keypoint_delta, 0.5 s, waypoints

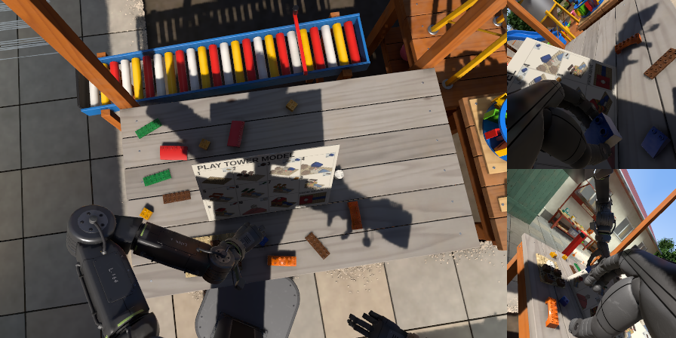R 294 941 -251, -44 87 22, -78 -49 38, 42, tips 13 12 104, 20 67 105, 5 67 105, -9 34 55, -18 33 50. L 12 1000 -29, 2 100 6, -79 5 -62, 27, tips 13 -19 104, 20 -58 105, 6 -58 105, -9 -35 47, -18 -35 43. Base. Camera 1933, 1 98 17, 100 -1 0

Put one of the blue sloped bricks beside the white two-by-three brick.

R500500500503502498496498502t500500500i500501500r500500499l500500500 L373570465521499494465502498t502482495i499508498m499510497r500500500l500500500 B500500500
